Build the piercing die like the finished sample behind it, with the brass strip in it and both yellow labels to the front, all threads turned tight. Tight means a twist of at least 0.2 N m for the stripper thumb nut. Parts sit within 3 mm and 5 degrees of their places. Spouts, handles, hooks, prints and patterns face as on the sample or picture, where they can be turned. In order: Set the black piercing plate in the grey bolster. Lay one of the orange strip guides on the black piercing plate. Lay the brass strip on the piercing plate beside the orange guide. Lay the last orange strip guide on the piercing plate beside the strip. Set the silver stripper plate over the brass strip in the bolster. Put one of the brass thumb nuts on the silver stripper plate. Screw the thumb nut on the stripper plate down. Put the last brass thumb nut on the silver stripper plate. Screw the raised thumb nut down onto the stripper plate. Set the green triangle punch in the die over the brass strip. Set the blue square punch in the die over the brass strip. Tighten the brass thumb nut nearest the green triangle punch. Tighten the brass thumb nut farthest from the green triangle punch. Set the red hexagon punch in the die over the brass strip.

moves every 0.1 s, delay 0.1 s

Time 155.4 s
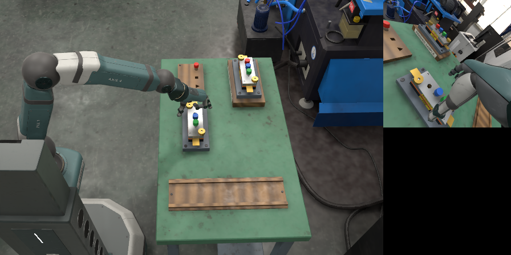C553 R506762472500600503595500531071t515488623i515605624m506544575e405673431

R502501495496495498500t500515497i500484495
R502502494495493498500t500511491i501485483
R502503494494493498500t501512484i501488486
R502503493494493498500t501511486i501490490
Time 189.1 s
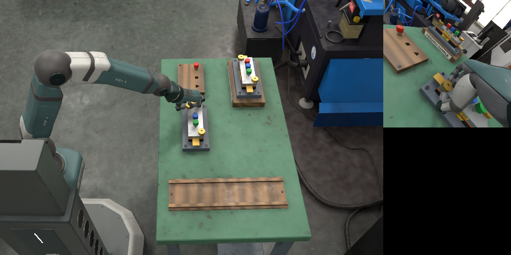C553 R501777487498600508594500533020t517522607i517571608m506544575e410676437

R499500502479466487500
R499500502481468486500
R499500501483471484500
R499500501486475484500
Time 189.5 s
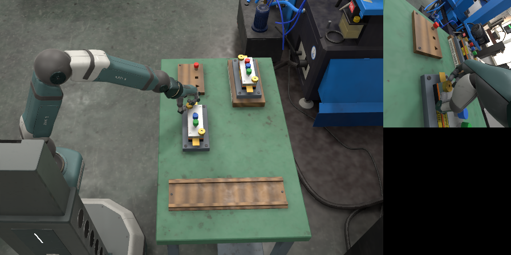C553 R502776486519597482569500573020t517522607i517571608m506544575e410676438

R499500501491485489500
Rt500505500i500495500
hold
R500500500500500500500i500495500
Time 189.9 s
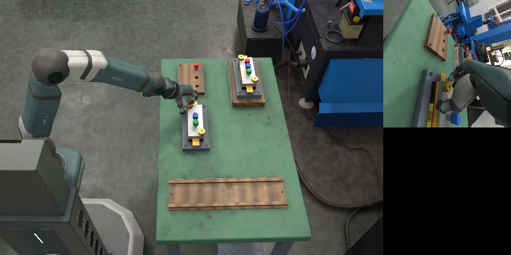C553 R503776486535591477554500584017t517524607i517569608m506544575e408676438

Ri501495500
Rt501502500i501495500
Rt501502500i500500499
Rt500502499i500496498m500500499
Rt500509495i502489494m500500497
Rt501516492i503482490
R499500500t502517492i504482490m500500497
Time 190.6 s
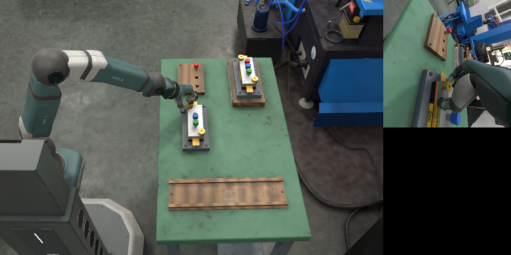C553 R503776486535591477554500584011t517528606i518564607m506544573e408676438

R499499500501502501500t502518492i504481490m500500497
R499499500506510507500m500500497
R500499499511520514500t502518491m500500497
R501500498516527517500m500500497
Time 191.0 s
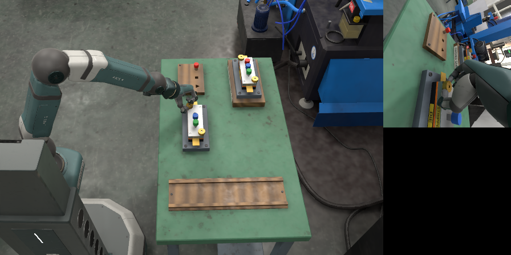C553 R503776486530593479558499581010t517529607i518564607m506544569e409676438

R501500497518531516500
R500500496520533514500m500500497
R500501495522535512500
R500501495523534509500t508518490m500500497
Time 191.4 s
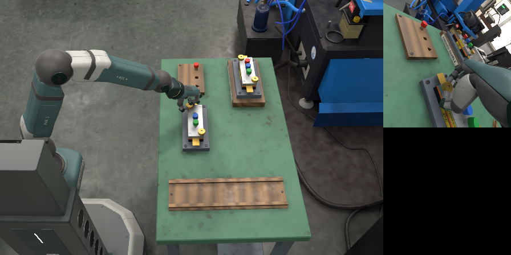C553 R502776487503600496586499550010t512529607i518564607m506544566e410677438

R499501495524533507500
R499501496524529504500
R499501496522525501500
R499500497514515500500
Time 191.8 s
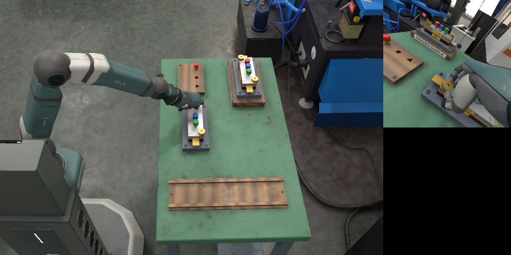C553 R501777487498595530600500506007t510531604i518563607m506544563e409676436

hold
R500500496501502500500
Rt511515493m500501499
Rt508512496i502485493
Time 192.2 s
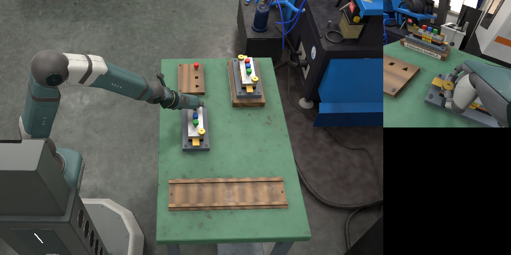C553 R501777488503591541600500494007t511532605i518564608m506544563e408675436

Rt503504498i501494498m500500501
Rt498499499i500501500m500499501
Rt497497499i500503500
Rt498495500i500504500
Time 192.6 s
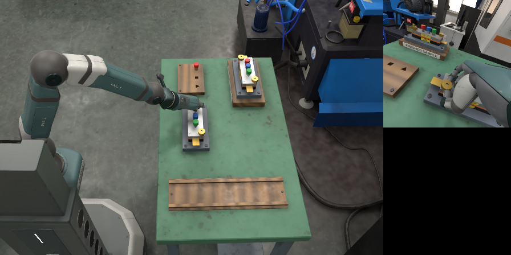C553 R501777487503591542600500493008t512531605i518565608m506544563e408675435

Rt502491502i499507499m500499505
Rt504494501m500500506
Rt505497501i499502500m500500506
Rt504499500m500500506
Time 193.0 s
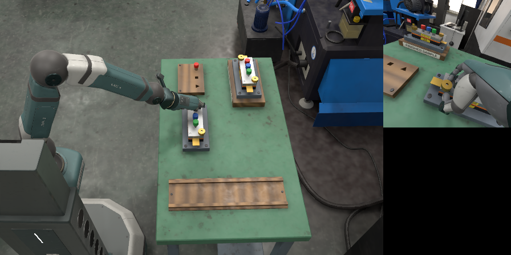C553 R501777487503591542600500493019t512523606i517572607m506543568e408675435

hold
Rm500500503
Rt501500500
hold
R500498500
